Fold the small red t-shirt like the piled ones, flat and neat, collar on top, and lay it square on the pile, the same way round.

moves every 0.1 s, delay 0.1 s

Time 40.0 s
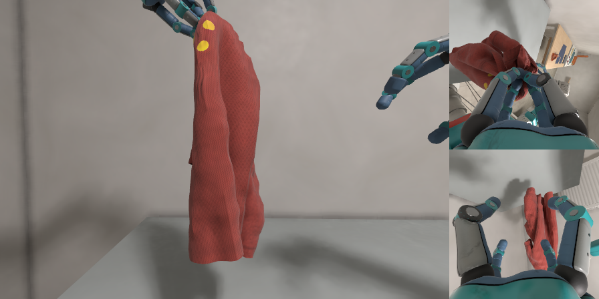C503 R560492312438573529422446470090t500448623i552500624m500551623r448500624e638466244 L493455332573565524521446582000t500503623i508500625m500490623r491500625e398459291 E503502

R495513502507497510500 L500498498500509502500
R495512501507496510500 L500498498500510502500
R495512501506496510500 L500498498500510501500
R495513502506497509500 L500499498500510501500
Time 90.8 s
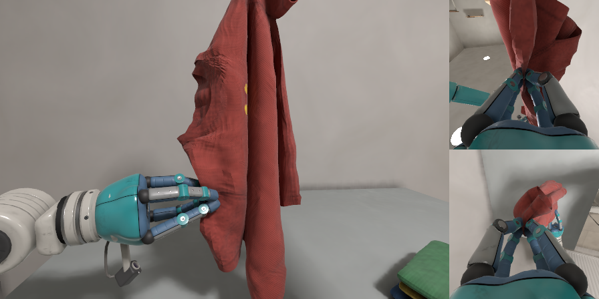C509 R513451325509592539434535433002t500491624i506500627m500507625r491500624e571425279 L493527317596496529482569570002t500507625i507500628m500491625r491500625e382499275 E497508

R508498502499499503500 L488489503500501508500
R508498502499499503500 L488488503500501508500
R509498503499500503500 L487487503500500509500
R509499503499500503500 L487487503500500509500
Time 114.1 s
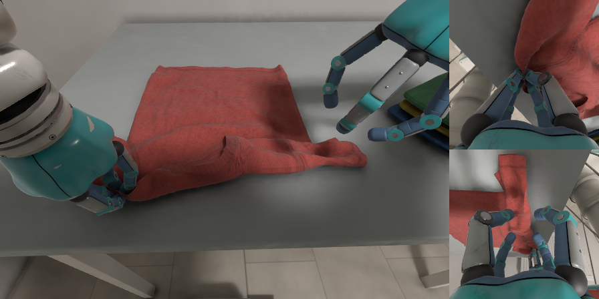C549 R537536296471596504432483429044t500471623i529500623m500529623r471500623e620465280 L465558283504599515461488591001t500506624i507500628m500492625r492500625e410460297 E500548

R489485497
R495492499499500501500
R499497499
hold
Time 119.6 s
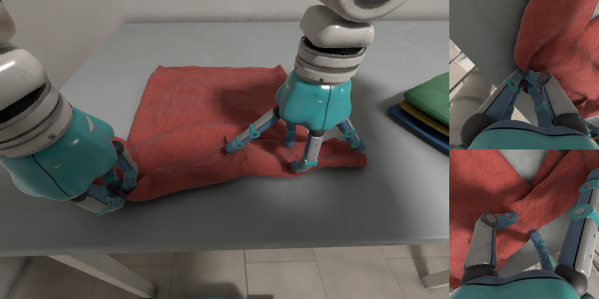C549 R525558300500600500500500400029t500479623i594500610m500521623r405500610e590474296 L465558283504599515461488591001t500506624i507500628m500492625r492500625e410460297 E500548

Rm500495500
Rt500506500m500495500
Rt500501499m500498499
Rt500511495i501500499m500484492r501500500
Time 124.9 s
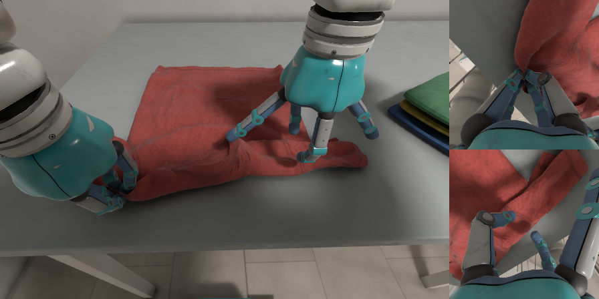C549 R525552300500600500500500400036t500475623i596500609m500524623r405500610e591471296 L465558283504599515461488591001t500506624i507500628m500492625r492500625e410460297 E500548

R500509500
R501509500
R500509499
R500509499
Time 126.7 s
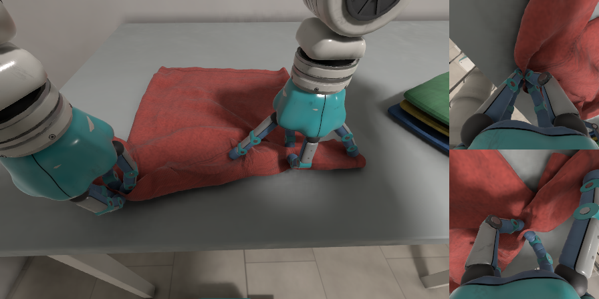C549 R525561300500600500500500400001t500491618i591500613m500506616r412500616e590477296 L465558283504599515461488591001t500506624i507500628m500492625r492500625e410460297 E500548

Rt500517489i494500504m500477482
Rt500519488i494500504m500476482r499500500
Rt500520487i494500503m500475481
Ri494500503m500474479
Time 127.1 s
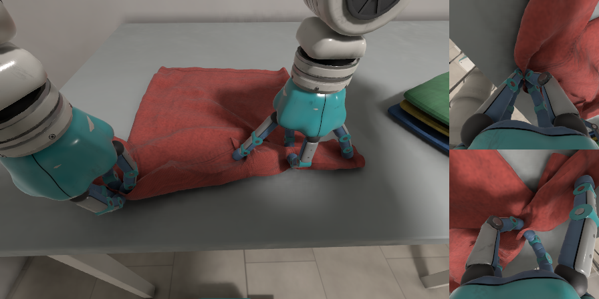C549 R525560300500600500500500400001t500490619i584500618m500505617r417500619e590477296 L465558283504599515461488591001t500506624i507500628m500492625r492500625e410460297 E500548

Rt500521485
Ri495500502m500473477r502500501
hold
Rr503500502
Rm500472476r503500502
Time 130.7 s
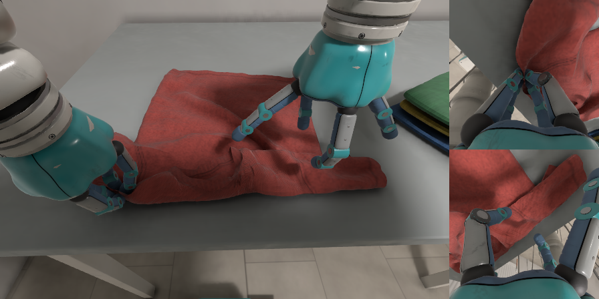C549 R527547295500600500500500400051t500467623i595500609m500532623r405500610e593467295 L464558283504599515461488591001t500506624i507500628m500492625r492500625e410460297 E500548

R501494500
R503489500
R506482501
R509475501
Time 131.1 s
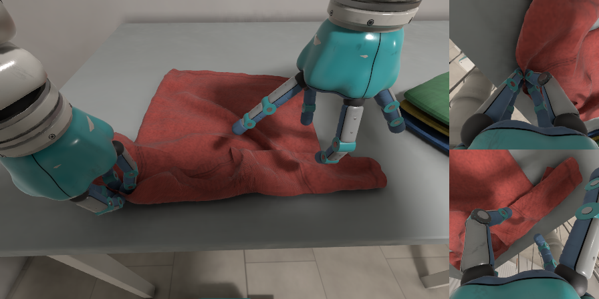C549 R528544296500600500500500400051t500468623i596500609m500532623r404500609e594466295 L465558283504599515461488591001t500506624i507500628m500492625r492500625e410460297 E500548

R511468502
R511466502
R507478501
hold
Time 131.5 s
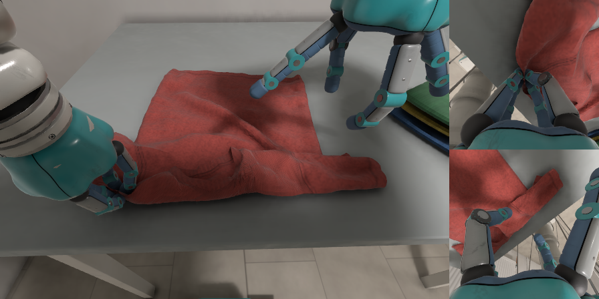C549 R532531297500600500500500400051t500468623i596500609m500532623r404500609e600458293 L464558283504599515461488591001t500506624i507500628m500492625r492500625e410460297 E500548

R501499499
hold
hold
Rt500493502i497500503m500507502r504500503
Rt500480504i489500509m500520504r511500509
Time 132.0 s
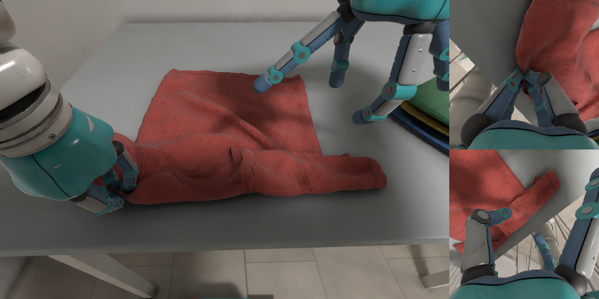C549 R533531297500600500500500400051t500468623i596500609m500532623r404500609e601457292 L464558283504599515461488591001t500506624i507500628m500492625r492500625e410460297 E500548

R499499499500500501500t500469502i481500512m500533501r518500512
Rt500471498i480500511m500533497r519500511
Ri486500507m500522496r514500507
Rt500489497
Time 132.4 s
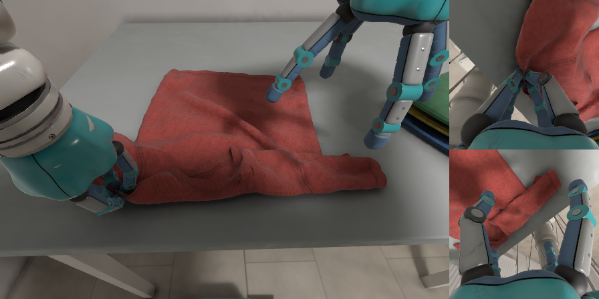C549 R533531297500600500500500400117t500435625i577500621m500566625r423500621e601457292 L464558283504599515461488591001t500506624i507500628m500492625r492500625e410460297 E500548

hold
hold
hold
R507492502500502503500t500508500i493500500m500493500r507500500 L500494502
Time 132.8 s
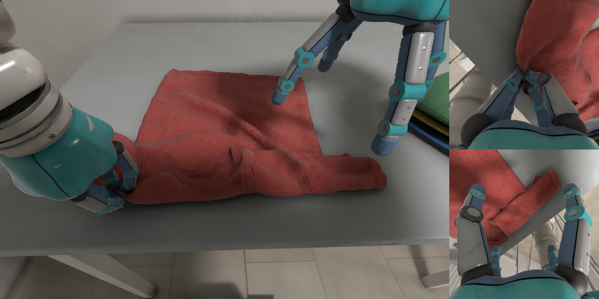C549 R533531297500600500500500400126t500427623i573500623m500572623r427500623e601457292 L465558283504599515461488591001t500506624i507500628m500492625r492500625e410460297 E500548

R514485505501504507500t500513500i488500500m500488500r513500500 L501490505
R516482506501505508500t500512500i489500500m500489500r512500500 L502486507
R516483506501505508500t500508500i490500500m500489500r511500500 L502485507
R514484506501506508500t500506500i489500500m500489500r511500500 L501484508
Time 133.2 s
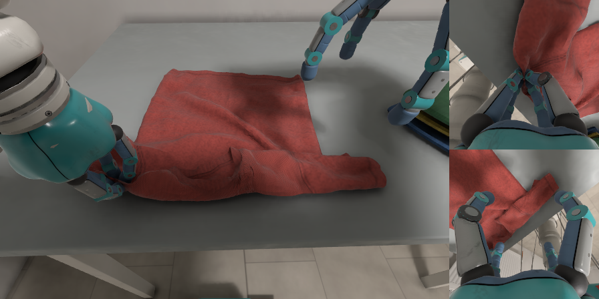C549 R537527299492600501495501400109t500439623i562500624m500561624r438500623e609455287 L465554285504599515461488591001t500506624i507500628m500492625r492500625e410456297 E500548

R514484506501505508500t500505500i489500500m500489500r511500500 L502483509
R514484506501505509500t500505500i490500500m500489500r511500500 L502481509e500482496
R513485505501505509500t500506500i489500500m500489500r511500500e521493479 L502480509e501480496
R512486505501505508500t500507500i489500500m500490500r510500500 L502478510502498501500e501480496
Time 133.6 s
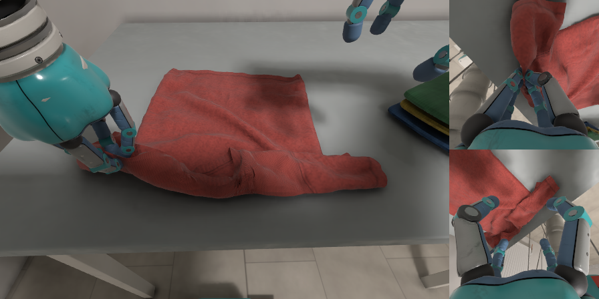C549 R544519302478598504486501401087t500447623i548500624m500547624r452500623e621452278 L466546290504599515461488591001t500506624i507500628m500492625r492500625e409449295 E500548

R510487505501505508500t500508500i496500500m500495500r505500500 L502477512503496501500e499481496
R509489505501505508500t500508500i495500500m500496500r504500500 L503475513503496500500e500481494
R507490505501505508500t500508500 L504472515504496500500
R505491504501505508500t500505499i487500497m500488497r513500497 L503469515504496501500
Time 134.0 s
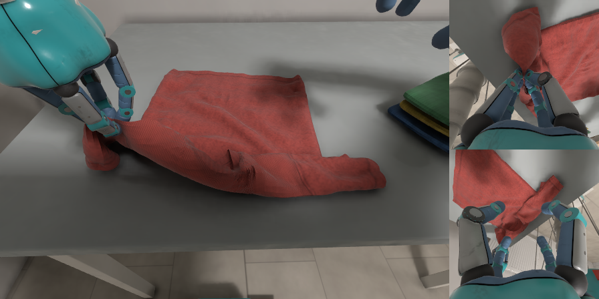C549 R548514304467594508479501402070t500457624i541500624m500540624r460500623e628451270 L467536295503598519456484589001t500506624i507500628m500492625r492500625e409441293 E500548

R504492503501505508500t500503500i499500500m500499500r501500500 L504467516504496501500
R502494503499505509500i502500500m500502500 L504466516503496501500
R501495503497505510500 L504466516503495501500e501478490
R501495504497505510500 L505465516504495500500
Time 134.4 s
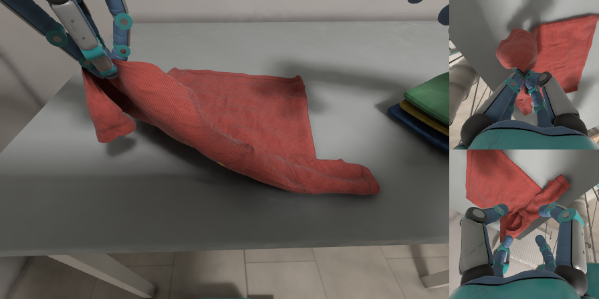C549 R549512306456589510472497404063t500461623i537500623m500537623r463500623e632451264 L469522303500597524451479585001t500506624i507500628m500492625r492500625e408432290 E500548

R501495504497505510500 L505464515504496500500
R500494504497505510500 L505465514504496501500
R500495503496505510500 L505466513504496501500
R501496503496505510500 L505465513503495501500
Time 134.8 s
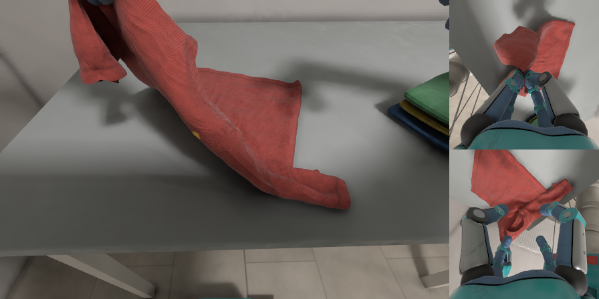C549 R549510308445583509467489406064t500461623i539500623m500538623r461500623e635453261 L471509308498596529447475581001t500506624i507500628m500491625r492500625e409423285 E500548

R500496503497505510500 L506464512503495501500
R500496503497505510500 L506463511503496500500e506484491
R500496503496505510500 L507463511503496500500e506484490
R500496503496505510500 L507462511503495501500
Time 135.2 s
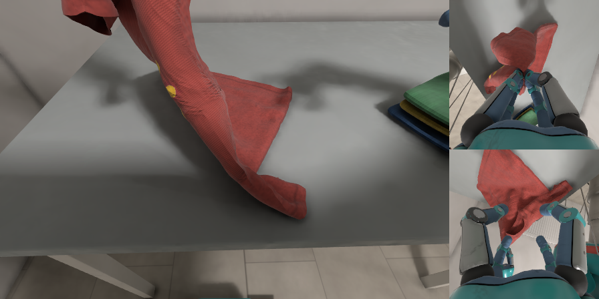C549 R549509310433573510462477410064t500461623i539500623m500538623r461500623e637455258 L473492315495594533441470575001t500506624i507500628m500491625r492500625e410417281 E500548

R500497503496505510500 L507462510502495501500
R499496503497505510500 L508462510502496500500
R499496502497505509500 L508463509503496500500
R499497502496505509500 L507464508503495501500
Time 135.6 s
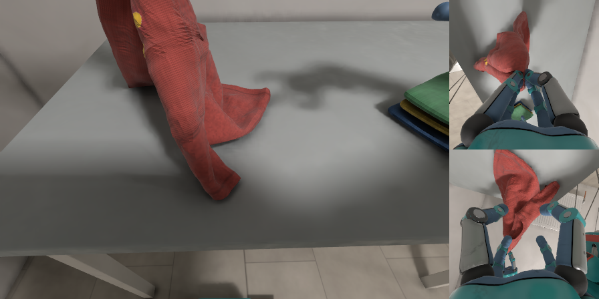C549 R548507311423563511460466415064t500461623i539500623m500538623r461500623e638458256 L477476319493593536437468570001t500506624i507500628m500491625r492500625e413411278 E500548

R498497502496505510500 L507465507503495501500
R498498502497504510500 L506467506503496501500
R498498502497505510500 L505469504503496500500
R497498501496505510500 L505470503502497500500
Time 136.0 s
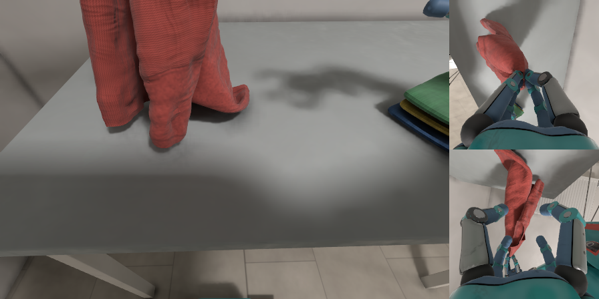C549 R547506312417554513460457419064t500461623i539500623m500538623r461500623e640462254 L479464322489592539433464565001t500506624i507500628m500491625r492500625e418407275 E500548

R497498501496505510500 L504472503
R497498502497505510500 L504474503
R496498502497505510500 L504475503
R495498501496505510500 L504475502
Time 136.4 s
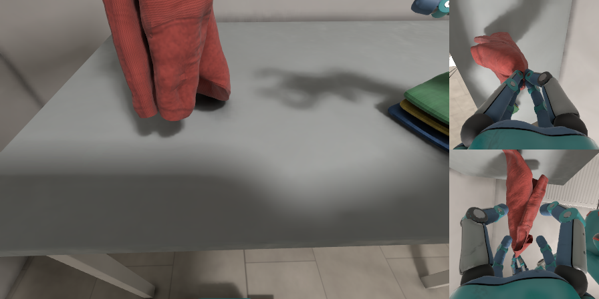C549 R546505313410540517462446425064t500461623i539500623m500538623r461500623e640467252 L481451324488591540432463563001t500506624i507500628m500492625r492500625e421405273 E500548

R495499500496505510500 L503476501
R495499500497505510500 L503478501
R494499500497505510500 L503479501
R494499500496504510500 L502480500e509494495
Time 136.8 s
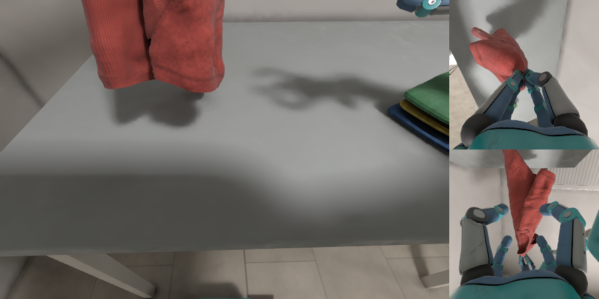C549 R543505314406527522465436431064t500461623i539500623m500538623r461500623e641474251 L483441325488591540432464563001t500506624i507500628m500492625r492500625e424403272 E500548

R494499500496504509500 L502482500
R496499500498503505500 L501488499
hold
hold
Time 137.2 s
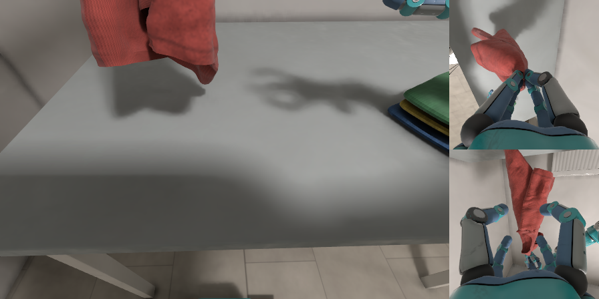C549 R541505315405518526469430435064t500461623i539500623m500538623r461500623e640480250 L483435325488591540432464563001t500506624i507500628m500492625r492500625e427401270 E500548

hold
hold
hold
R500499499 E501499
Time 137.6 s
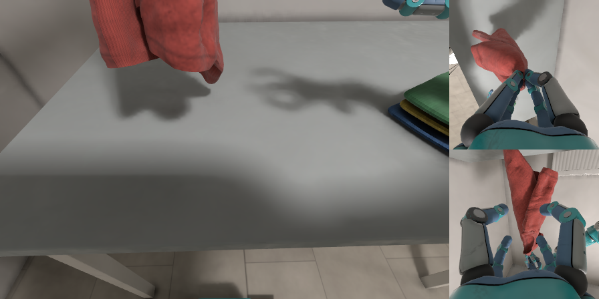C549 R541505315405518526469430435064t500461623i539500623m500538623r461500623e640480250 L483436325488591540432463563001t500506624i507500628m500492625r492500625e427401270 E500548

E501486
E503459
E506426
E508398
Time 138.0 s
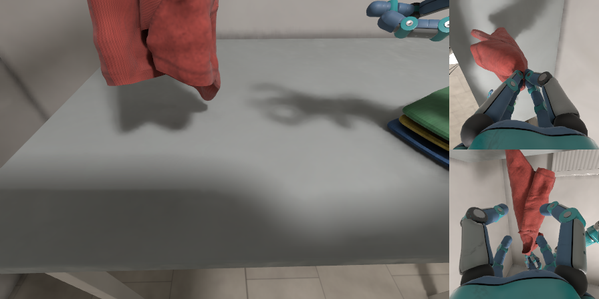C545 R542506314405518526469430436064t500461623i539500623m500538623r461500623e641481249 L484437324489591540432463564001t500506624i507500628m500492625r492500625e427402270 E500545

E509384
E508389
E506412
L500498499 E504446
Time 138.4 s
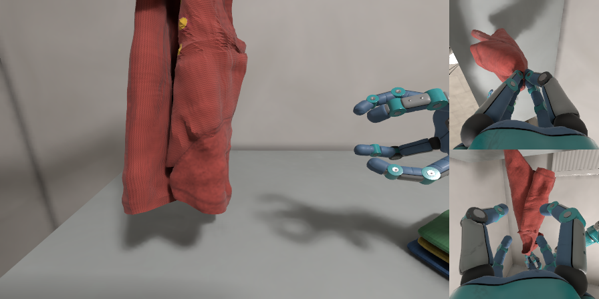C516 R545517310406518530466430437064t500461623i539500623m500538623r461500623e641493240 L488448323490591540435464566001t500506624i507500628m500492625r491500625e429414271 E502516

hold
hold
hold
hold
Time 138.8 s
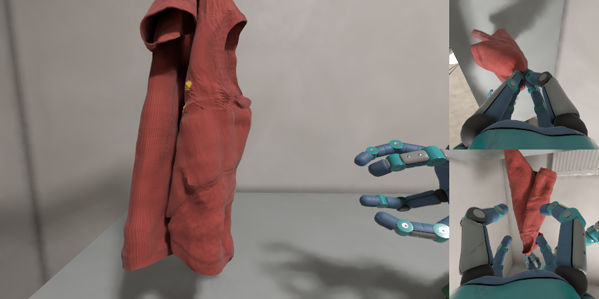C509 R546521310407518531465430437064t500461623i539500623m500538623r461500623e641496239 L489451323491591540435464567001t500506624i507500628m500492625r491500625e429417272 E503508

hold
hold
hold
hold
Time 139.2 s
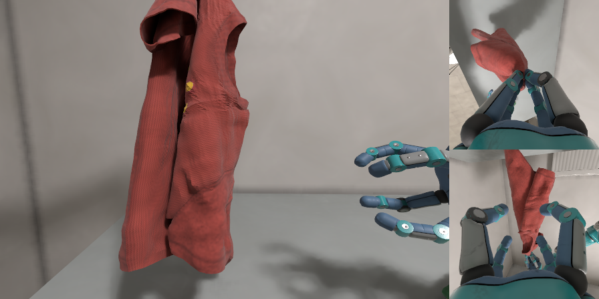C509 R546521310407518531465430437064t500461623i539500623m500538623r461500623e641496239 L489451323491591541435464567001t500506624i507500628m500492625r491500625e429417272 E503508

hold
hold
hold
hold
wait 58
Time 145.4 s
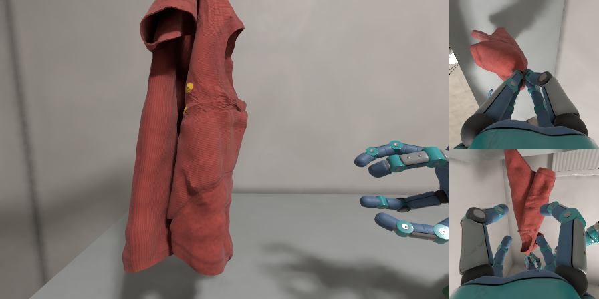C509 R546521310407518531465430437064t500461623i539500623m500538623r461500623e641496239 L489451323491591541435464567001t500506624i507500628m500492625r491500625e429417272 E503508

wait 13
R497499500500498501500t500502500i498500500m500499500r502500500 L500499499500501500500
R494499502500496502500t500504499i495500499m500496499r505500499 L500499499500503500500
R492499503500494502500t500512497i483500496m500483496r517500496 L500498500500505500500
R491498504500492502500t500503499i496500499m500496499r504500499e493504515 L500498499500505500500
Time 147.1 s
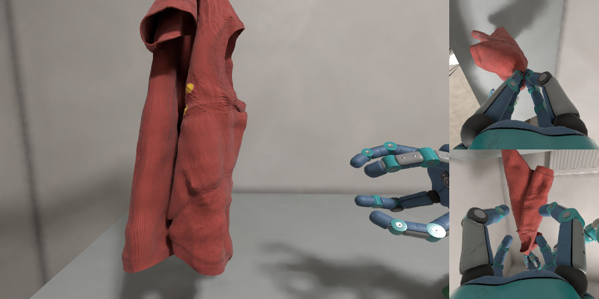C509 R545521310405517528469430436058t500464623i535500623m500536622r465500623e640498241 L489451323492591541437464569001t500506624i507500628m500492625r491500625e429417272 E503508

R490498505500491503500t500510498i487500497m500487497r514500497e491506517 L499499499500506500500
R489498505500491503500t500496502i506500502m500506502r494500502 L499499499500507500500
R487499506500490503500r493500502 L500498499500508500500
R486499506500489503500 L500498498500509500500
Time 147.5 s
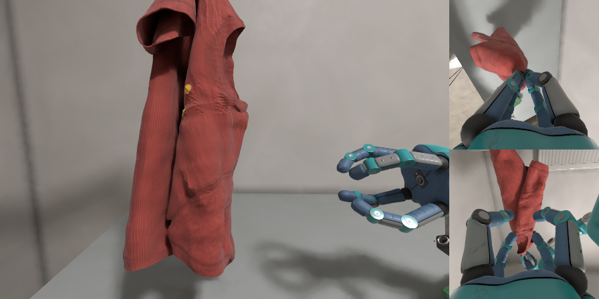C509 R540521312402513515481428433046t500469623i528500622m500529622r472500622e637501248 L489452323496591541444464575001t500506624i507500628m500492625r491500625e427418273 E503508

R486499506500488504500t500498500 L500499499500509500500
R485499507500488504500 L499499499500509500500
R484499507499488504500 L500498499500509500500
R484498507500487504500 L500498499500509500500
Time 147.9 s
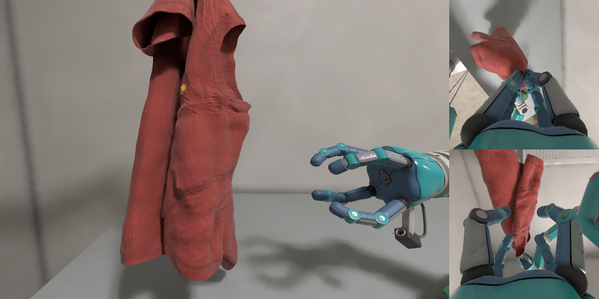C509 R534521315400507497497428431055t500466623i534500623m500534623r466500623e629505258 L489452323501591541455464582001t500506624i507500628m500492625r491500625e424419273 E503508

R484498507500487504500 L499499499500510500500
R484499507500487503500 L499499499500510500500
R484499507500487503500 L499498499500509500500
R485498507500488504500 L500498499500509500500
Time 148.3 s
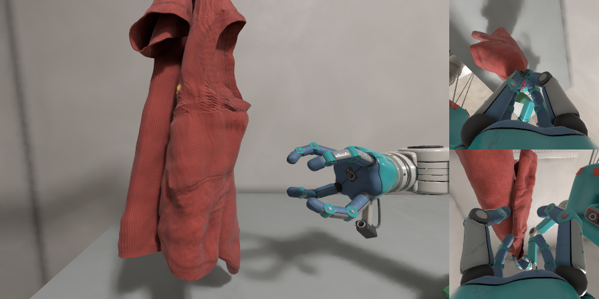C509 R528521318403501477515427433055t500466623i534500623m500534623r466500623e618509269 L489452323507591541467464587001t500506624i507500628m500492625r491500625e421420274 E503508

R485498506499489504500 L500498498500509500500
R486498506500489503500 L500498498500509500500
R487498506500489503500 L499499499500508500500
R487498505500490503500 L499499499500508500500
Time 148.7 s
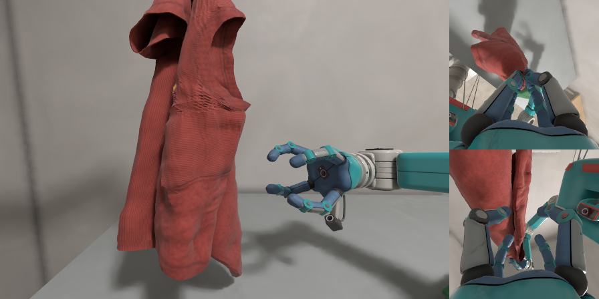C509 R522520321408496461530428437055t500466623i534500623m500534623r466500623e604510278 L489451323513591539479464591001t500506624i507500628m500492625r491500625e418421275 E503508

R488499505500491503500 L500498499500507500500
R490499504500493502500 L500498498500506500500
R492498503500494502500 L500498499500505500500
R494498502500495502500 L500499499500504500500
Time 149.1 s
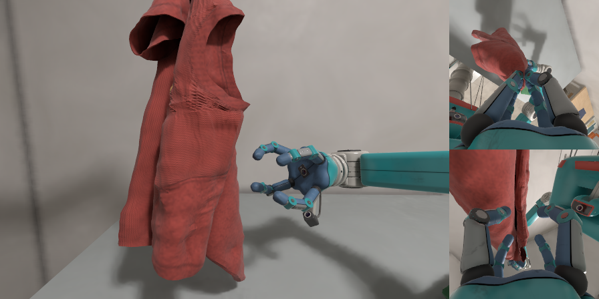C509 R517520324414492450541429442055t500466623i534500623m500534623r466500623e590510284 L489452323517591538488464592001t500506624i507500628m500492625r491500625e416422276 E503508

R496498500500497501500
R499498499
hold
L500498498
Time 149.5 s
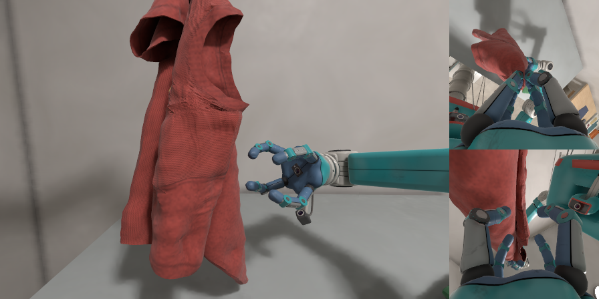C509 R516520324416491446544430444055t500466623i534500623m500534623r466500623e584509286 L489452323518591537490464593001t500506624i507500628m500492625r491500625e416423276 E503508

hold
hold
hold
L500498498
hold
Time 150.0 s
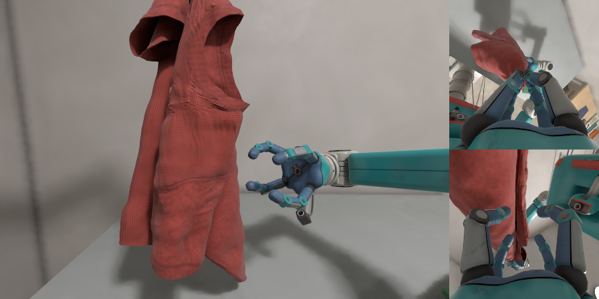C509 R516520324416491446544430444055t500466623i534500623m500534623r466500623e584509286 L489452323518591537490464593001t500506624i507500628m500492625r491500625e416423276 E503508

hold
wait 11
R493499496499500501500t500502500i499500500m500499500r502500500
R486499493498500502500t500503499i496500499m500496499r505500499
R484498491498500503500t500511497i484500496m500484496r517500495
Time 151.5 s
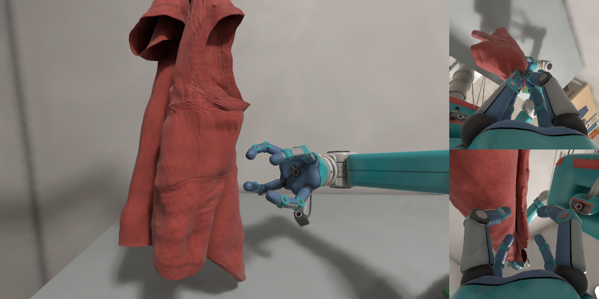C509 R514520323416489446544430444054t500467623i534500623m500534623r466500623e584510286 L489452323517591537490464593001t500506624i507500628m500492625r491500625e415423276 E503508

R485497492498500503500t500502499i497500499m500497499r504500499
R486498492498500503500t500510497i487500496m500487496r513500496
R486498491498500503500t500497502i506500502m500505502r493500502
R487498491t500496502
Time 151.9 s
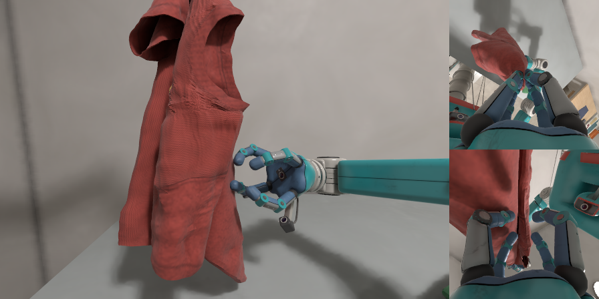C509 R509520321417485447547430446038t500473621i525500621m500525621r476500621e582513285 L489452323517591537490464593001t500506624i507500628m500492625r491500625e416423276 E503508

R488497492
R488497492m500504501r496500501
R489497491
R490496491
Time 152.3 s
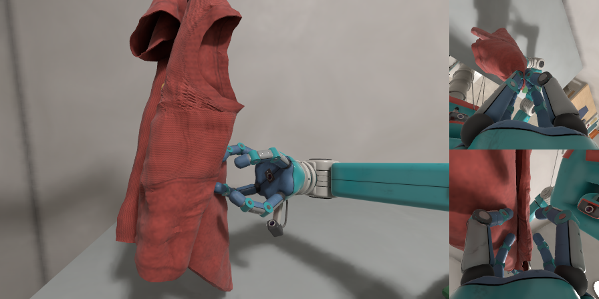C509 R503519318417483447548430447047t500470623i530500623m500530623r470500623e582514284 L489452323518591537490464593001t500506624i507500628m500492625r491500625e416423276 E503508

R491496492
R494497495
hold
hold
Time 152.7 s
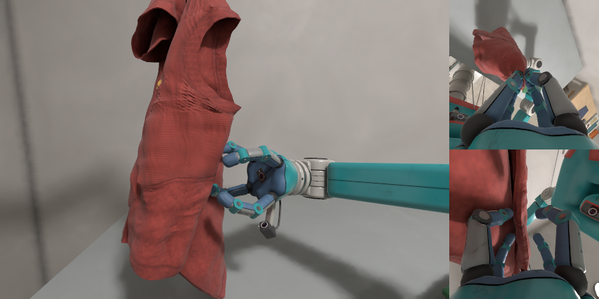C509 R499518315417483447548430447048t500469623i531500623m500531623r469500623e583515284 L489452323518591537490464593001t500506624i507500628m500492625r491500625e416423276 E503508

hold
hold
hold
hold
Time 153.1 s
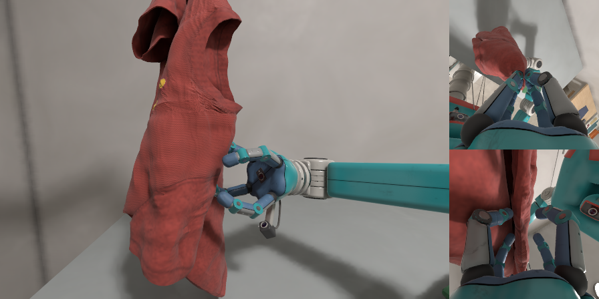C509 R499518315417483447548430447048t500469623i531500623m500531623r469500623e583515284 L489452323518591537490464593001t500506624i507500628m500492625r491500625e416423276 E503508

hold
hold
hold
hold
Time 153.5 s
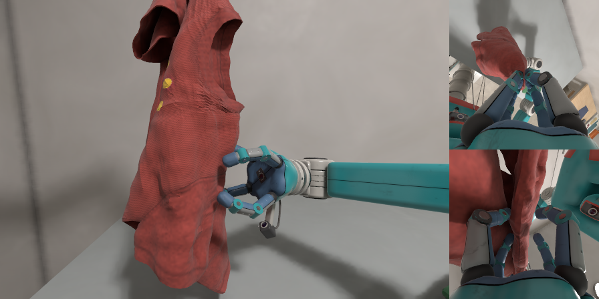C509 R499518315417483447548430447048t500469623i531500623m500531623r469500623e583515284 L489452323518591537490464593001t500506624i507500628m500492625r491500625e416423276 E503508

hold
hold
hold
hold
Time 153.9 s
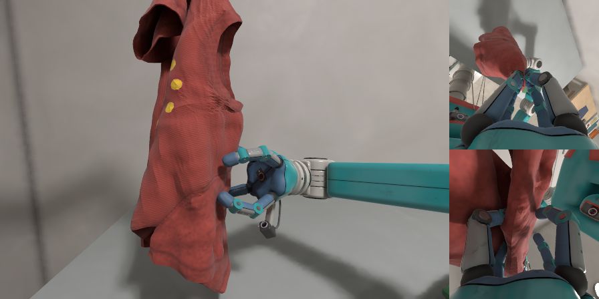C509 R499518315417483447548430447048t500469623i531500623m500531623r469500623e583515284 L489452323518591537490464593001t500506624i507500628m500492625r491500625e416423276 E503508

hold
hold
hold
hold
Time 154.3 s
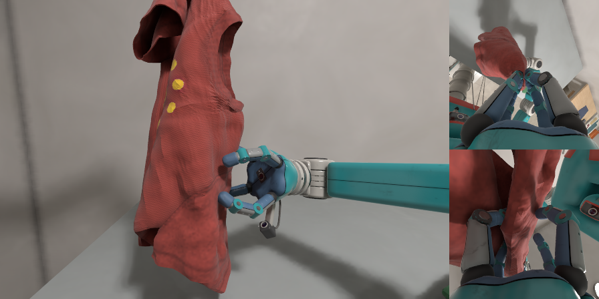C509 R499518315417483447548430447048t500469623i531500623m500531623r469500623e583515284 L489452323518591537490464593001t500506624i507500628m500492625r491500625e416423276 E503508

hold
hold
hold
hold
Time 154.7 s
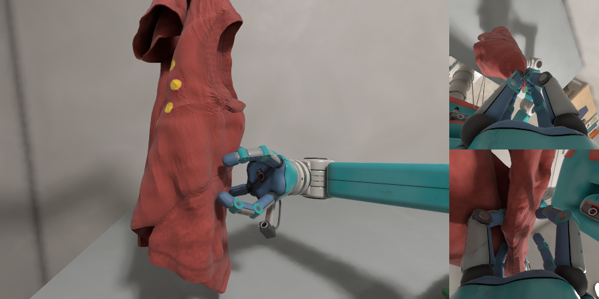C509 R499518315417483447548430447048t500469623i531500623m500531623r469500623e583515284 L489452323518591537490464593001t500506624i507500628m500492625r491500625e416423276 E503508

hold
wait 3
Rt500505500i496500500m500496500r504500500
hold
Rt500505500i496500500m500496500r504500500
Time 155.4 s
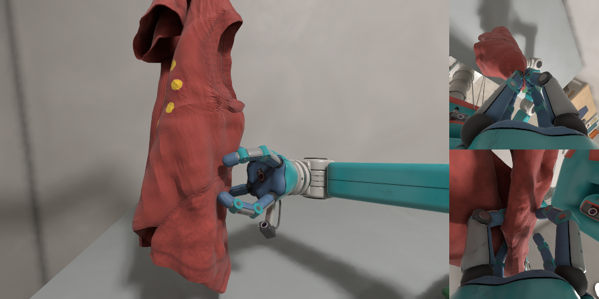C509 R499518315417483447548430447046t500470623i530500623m500530623r470500623e583515284 L489452323518591537490464593001t500506624i507500628m500492625r491500625e416423276 E503508

Rt500505500i496500500m500496500r504500500
Rt500505500i496500500m500496500r504500500
Rt500505500i496500500m500496500r504500500
Rt500505500i496500500m500496500r504500500
